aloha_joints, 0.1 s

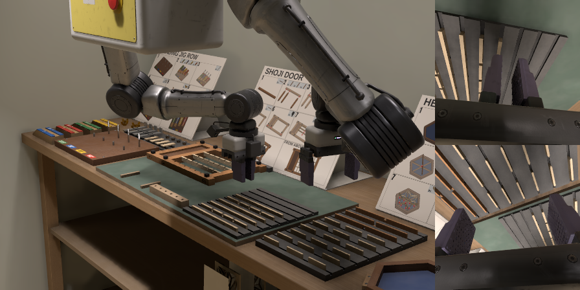R joints 14 47 -51 128 39 -95 -15, 304 -220 153, 0 0 -100, -96 26 0, 94. L joints 18 24 -65 110 27 -95 -23, 303 64 79, 0 0 -100, 100 0 0, 17. Torso joints 624. Base. Camera -652 -1125 581, 57 78 -27, 80 -59 -1
[0.320, 0.417, -1.140, 1.916, 0.463, -1.659, -0.400, 0.18, 0.238, 0.825, -0.883, 2.228, 0.689, -1.655, -0.255, 1.00, 0.624, 0.000, 0.000, 0.000]

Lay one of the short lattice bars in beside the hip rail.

[0.319, 0.301, -1.186, 1.837, 0.410, -1.669, -0.362, 0.18, 0.237, 0.826, -0.883, 2.228, 0.689, -1.654, -0.256, 1.00, 0.624, 0.000, 0.000, 0.000]
